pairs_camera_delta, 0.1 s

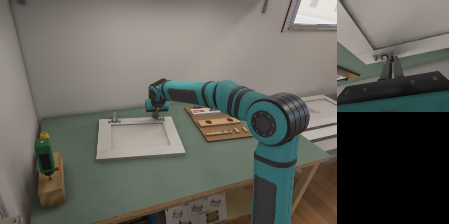R -72 17 1228, -17 52 84, -98 3 -22, 8. Base. Camera 1512, 8 -86 -50

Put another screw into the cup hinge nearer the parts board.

position x=-1 y=+3 z=+1 rotation rx=+0.1 ry=+0.0 rz=+0.0 grip=-8 | base forward=+0 left=+0 turn_left=+0.0
